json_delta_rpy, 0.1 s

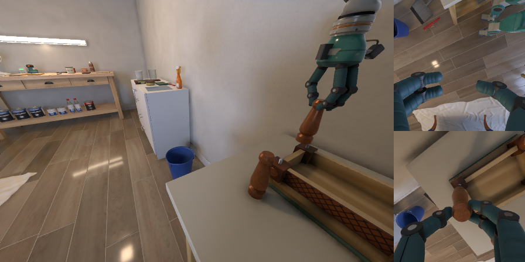R 548 -327 970, -1 -1 -100, -100 1 1, 21, tips 0 -18 145, 12 22 146, -12 20 146. L 362 302 1105, 0 0 -100, -100 -4 0, 48, tips 0 33 130, 12 -32 131, -12 -32 130. Base. Head 0 28. Camera 199 0 1068, 88 0 -47, 0 -100 0

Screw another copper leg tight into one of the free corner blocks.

{"right": {"position": {"x": 0.0, "y": -4.0, "z": -1.4}, "grip": 0.05}}
